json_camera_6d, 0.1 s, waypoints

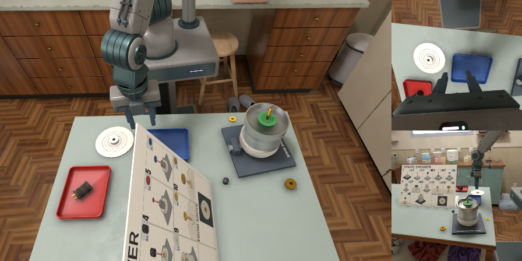R -142 -22 677, 0 61 79, 98 -17 14, 43. Base. Camera 627, 1 -61 -80
{"arm": {"position": [-0.142, -0.022, 0.677], "rotation": [-0.221, -0.772, 0.596, 0.975, -0.172, 0.138], "gripper": 0.043}, "base": [0.000, 0.000, 0.000]}

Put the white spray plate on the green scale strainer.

{"arm": {"position": [-0.214, -0.007, 0.701], "rotation": [-0.222, -0.772, 0.596, 0.975, -0.171, 0.141], "gripper": 0.043}, "base": [0.000, 0.000, 0.000]}
